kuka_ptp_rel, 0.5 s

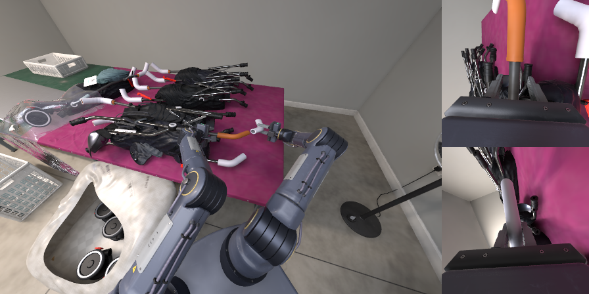R joints 67 53 15 63 68 66 -24, 544 -585 910, 90 39 -17, -25 17 -95, 25. L joints -65 86 -66 66 -66 -45 16, 597 -284 948, 45 -69 -57, -41 41 -82, 51. Torso joints 494. Camera 42 -42 1506, 59 -32 -74, -48 -88 0

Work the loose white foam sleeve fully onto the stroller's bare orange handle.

R: PTP_REL {A1 -0.74, A2 1.24, A3 0.25, A4 -1.01, A5 0.26, A6 -0.56, A7 -0.25}
R: GRIP(21.4)
L: PTP_REL {A1 0.12, A2 0.15, A3 0.04, A4 -0.34, A5 -0.06, A6 0.14, A7 0.18}
